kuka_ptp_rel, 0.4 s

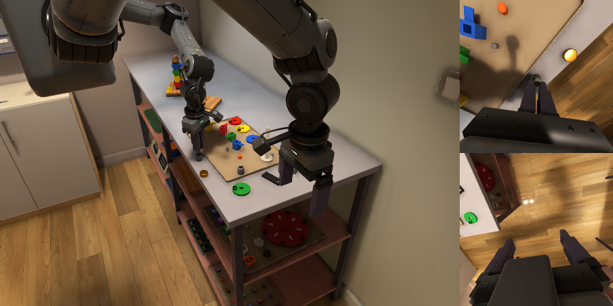R joints -14 124 -18 115 -46 17 120, 346 -523 258, 0 0 -100, 0 -100 0, 94. L joints 73 12 -110 104 -71 -22 -58, 319 23 63, 0 0 -100, -86 -51 0, 10. Torso joints 728. Base. Camera 26 -896 686, 34 75 -57, 90 -43 -3

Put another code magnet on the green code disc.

R: PTP_REL {A1 0.09, A2 0.02, A3 -0.06, A4 0.06, A5 -0.02, A6 0.02, A7 0.01}
L: PTP_REL {A1 1.16, A2 -15.01, A3 1.50, A4 -14.74, A5 -1.26, A6 6.24, A7 1.17}
L: GRIP(0.4)
